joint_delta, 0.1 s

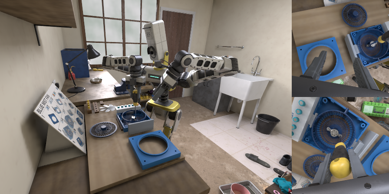R joints 109 9 -85 91 -71 97 -110, 378 35 215, 0 0 -100, -24 97 0, 32. L joints 145 58 -127 101 -49 67 154, 456 219 282, 27 -46 -84, -86 -50 0, 56. Torso joints 369. Base. Camera 990 535 514, -77 -53 -36, -58 82 3

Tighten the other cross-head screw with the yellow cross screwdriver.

R492500497504492496478468 L499499500498500500499500
